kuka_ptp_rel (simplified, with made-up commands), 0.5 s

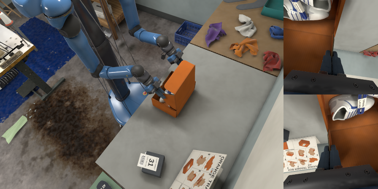R joints -17 -4 116 -11 -67 13, 551 -114 1038, 73 4 -68, -6 100 -1, 6. L joints -14 -5 118 -11 -67 13, 547 135 1039, 73 -1 -68, 2 100 0, 7. Torso joints 802. Base. Camera 901 -555 2030, -41 32 -85, 79 59 -15

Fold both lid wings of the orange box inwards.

R: PTP_REL {A1 -8.88, A2 -10.29, A3 -6.30, A4 -28.98, A5 25.04, A6 32.44}
R: GRIP(0.0)
L: PTP_REL {A1 -9.05, A2 -10.61, A3 -6.46, A4 -29.12, A5 25.90, A6 32.63}
L: GRIP(0.0)
